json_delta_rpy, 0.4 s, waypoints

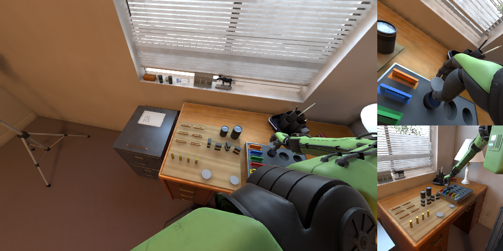R 235 -669 107, 1 -3 -100, 70 -71 2, 37, tips 15 20 124, 24 72 125, 6 72 125, -11 43 56. Base. Head -28 52. Camera 116 -36 812, 54 -29 -79, -47 -88 0

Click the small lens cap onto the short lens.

{"arm": {"position": {"x": -27.5, "y": 5.5, "z": -12.1}, "rotation": {"roll": 1.9, "pitch": 0.9, "yaw": -2.8}, "grip": 0.23, "thumb": {"thumb_x": 1.4, "thumb_y": 19.1, "thumb_z": -4.3}, "index": {"index_x": -1.2, "index_y": -9.8, "index_z": -1.9}, "middle": {"middle_x": 0.0, "middle_y": -9.8, "middle_z": -3.0}, "ring": {"ring_x": 0.5, "ring_y": -0.4, "ring_z": 0.3}}, "head": {"pan": 0.1, "tilt": 0.0}}
